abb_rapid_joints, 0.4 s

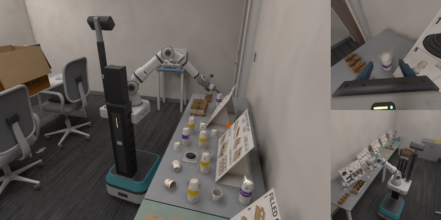R joints 63 43 93 -69 -19 -126, 464 -637 946, 61 -52 -60, -64 -77 1, 74. Torso joints 485. Base. Camera -1353 -864 1606, 84 33 -43, 37 -93 -1
MoveAbsJ [62.8,43.3,92.6,-69.5,-19.1,-126.0], vmax, fine, tool0;
g_MoveTo 73.9;
Set_torso [484.7];
Set_base [0.0,0.0,0.0];

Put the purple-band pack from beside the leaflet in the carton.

MoveAbsJ [61.7,49.7,85.6,-70.5,-18.5,-124.5], vmax, fine, tool0;
